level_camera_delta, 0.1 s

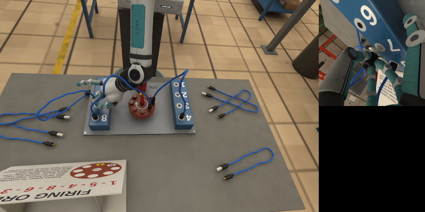R -189 635 417, -70 71 -3, 0 -5 -100, 15, tips 0 -15 146, 89 -29 145, 7 13 146, -11 14 146, -89 -29 145. Base. Camera 1537, 10 84 54, 99 -12 0

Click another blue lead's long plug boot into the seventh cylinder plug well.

R499504500500500500485t498510495i500500500m499500500r510486491l500500500 B500500500
